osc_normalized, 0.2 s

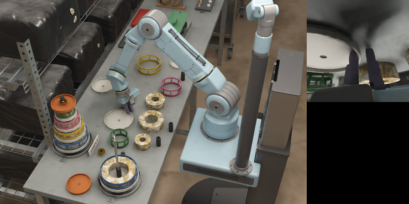R 491 -27 20, -27 16 -95, -50 -87 0, 13. Base. Camera -85 1289 1382, 24 -70 -68, -95 -30 -3

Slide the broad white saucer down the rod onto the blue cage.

[0.000, 0.000, 0.003, 0.000, 0.000, 0.000, 1.00, 0.000, 0.000, 0.000]
